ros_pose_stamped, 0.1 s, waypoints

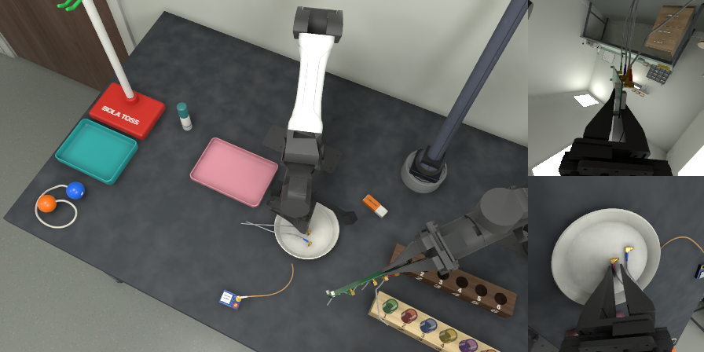R 261 -204 19, 28 1 -96, 96 6 28, 15. L 357 -25 264, 74 -64 -21, 62 77 -16, 4. Camera 625 -123 1048, -39 -20 -90, -44 90 -1
right_pose: {position: {x: 0.2611, y: -0.2044, z: 0.0189}, orientation: {x: 0.677, y: 0.722, z: 0.101, w: 0.102}}
right_gripper: {position: 0.0149}
left_pose: {position: {x: 0.3567, y: -0.0252, z: 0.2643}, orientation: {x: 0.211, y: 0.750, z: -0.266, w: 0.568}}
left_gripper: {position: 0.0041}

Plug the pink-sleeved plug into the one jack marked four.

right_pose: {position: {x: 0.2613, y: -0.2048, z: 0.0181}, orientation: {x: 0.672, y: 0.726, z: 0.105, w: 0.105}}
right_gripper: {position: 0.0148}
left_pose: {position: {x: 0.3568, y: -0.0252, z: 0.2643}, orientation: {x: 0.208, y: 0.746, z: -0.271, w: 0.571}}
left_gripper: {position: 0.0000}
